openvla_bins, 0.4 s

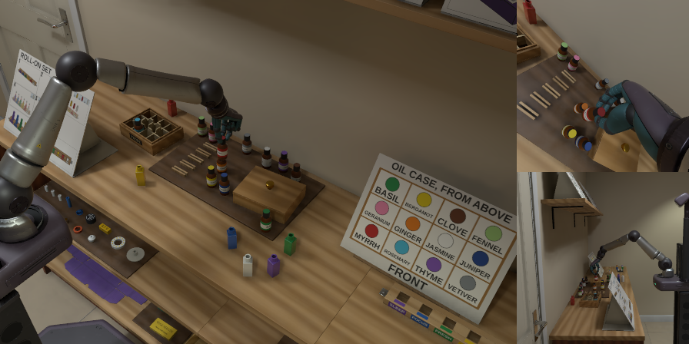R -112 -108 1665, -8 82 57, 45 -48 75, 14, tips 15 32 124, 24 61 125, 6 61 125, -10 41 58, -21 41 53. Base. Camera 1207, 2 -74 -67

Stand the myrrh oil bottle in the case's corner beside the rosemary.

69 93 149 128 128 128 1 128 128 128 128 128 128 128 128 128 128 128 127 128 129 127 128 128 128
